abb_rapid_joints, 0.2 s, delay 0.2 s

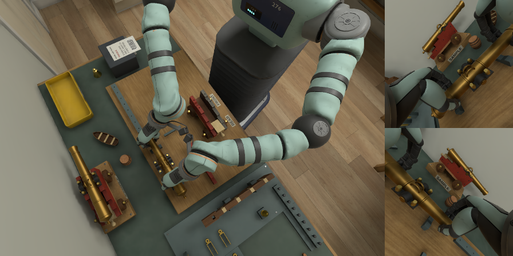R joints 110 21 -106 60 -126 69 -110, 675 0 60, 0 1 -100, 97 -25 -1, 17, tips 13 23 105, 18 53 105, 3 53 106. L joints 84 42 -64 65 80 -65 48, 713 146 63, -1 2 -100, -97 26 1, 26, tips 13 -18 105, 18 -57 106, 4 -58 105. Torso joints 170. Base. Camera 734 213 770, -26 -19 -95, -68 73 4
T_ROB_R: MoveAbsJ [110.1,20.9,-105.8,60.2,-125.6,69.2,-109.9], vmax, fine, tool0;
T_ROB_R: g_MoveTo 17.1;
T_ROB_R: Set_thumb [13.0,23.1,104.7];
T_ROB_R: Set_index [18.0,52.9,105.5];
T_ROB_R: Set_middle [2.9,52.7,105.7];
T_ROB_L: MoveAbsJ [84.1,41.8,-64.4,65.0,79.7,-65.3,48.1], vmax, fine, tool0;
T_ROB_L: g_MoveTo 26.3;
T_ROB_L: Set_thumb [13.0,-18.1,104.6];
T_ROB_L: Set_index [18.1,-56.5,105.6];
T_ROB_L: Set_middle [3.5,-57.6,105.2];
Set_torso [170.3];
Set_base [0.0,0.0,0.0];

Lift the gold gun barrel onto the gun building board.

T_ROB_R: MoveAbsJ [108.0,19.5,-106.3,58.6,-126.9,67.5,-108.1], vmax, fine, tool0;
T_ROB_R: g_MoveTo 18.9;
T_ROB_R: Set_thumb [12.8,21.6,104.8];
T_ROB_R: Set_index [17.8,54.0,105.6];
T_ROB_R: Set_middle [3.2,54.2,105.6];
T_ROB_L: MoveAbsJ [82.4,40.6,-64.7,63.6,77.2,-62.6,47.4], vmax, fine, tool0;
T_ROB_L: g_MoveTo 28.0;
T_ROB_L: Set_thumb [12.9,-16.8,104.6];
T_ROB_L: Set_index [17.9,-57.6,105.6];
T_ROB_L: Set_middle [3.5,-59.1,105.1];
